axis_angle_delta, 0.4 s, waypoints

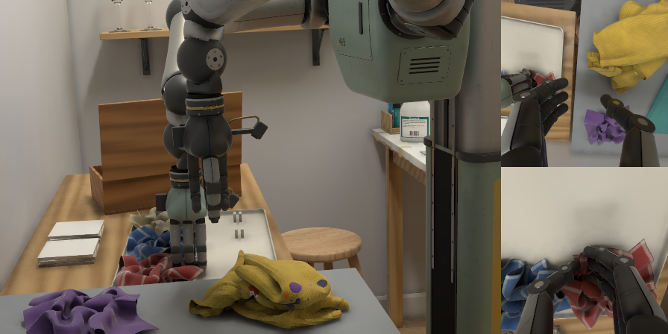R 484 59 22, 1 2 -100, 17 98 2, 10, tips 0 -15 144, 23 8 146, 0 12 146, -23 10 146. L 470 264 180, -1 1 -100, 9 100 1, 49, tips 0 34 144, 23 -33 147, 0 -33 147, -23 -33 147. Base. Camera 666 1471 511, -21 -95 -22, -97 22 -5

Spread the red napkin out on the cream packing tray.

right position: 0.0 0.0 0.0; rotation: -0.69 0.70 -0.16 0.1; gripper: 0.0; thumb: 0.0 0.5 0.0; index: 0.0 -0.8 0.0; middle: 0.0 -0.6 0.0; ring: 0.0 -0.8 0.0
left position: 0.0 0.0 0.1; rotation: -0.54 0.50 -0.68 0.3; gripper: 5.0; thumb: 0.0 0.0 0.0; index: 0.0 0.0 0.0; middle: 0.0 0.0 0.0; ring: 0.0 0.0 0.0
base: 0.0 0.0 0.0
